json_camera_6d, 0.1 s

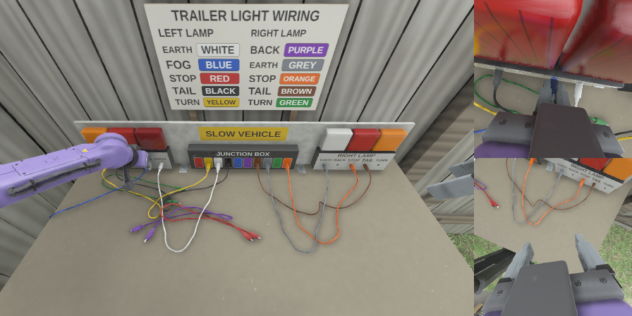R 409 44 398, -21 41 89, 84 -39 37, 80. L -329 27 748, 0 22 98, 100 1 0, 11. Base. Head 0 46. Camera 621, 0 -69 -72
{"right": {"position": [0.409, 0.044, 0.398], "rotation": [-0.499, -0.825, 0.264, 0.841, -0.389, 0.375], "gripper": 0.080}, "left": {"position": [-0.329, 0.027, 0.748], "rotation": [0.007, -0.975, 0.222, 1.000, 0.006, -0.003], "gripper": 0.011}, "base": [0.000, 0.000, 0.000], "head": [0.008, 0.809]}

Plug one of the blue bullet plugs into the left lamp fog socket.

{"right": {"position": [0.409, 0.044, 0.399], "rotation": [-0.499, -0.825, 0.264, 0.841, -0.389, 0.375], "gripper": 0.080}, "left": {"position": [-0.329, 0.026, 0.750], "rotation": [0.007, -0.975, 0.222, 1.000, 0.006, -0.003], "gripper": 0.023}, "base": [0.000, 0.000, 0.001], "head": [0.008, 0.809]}
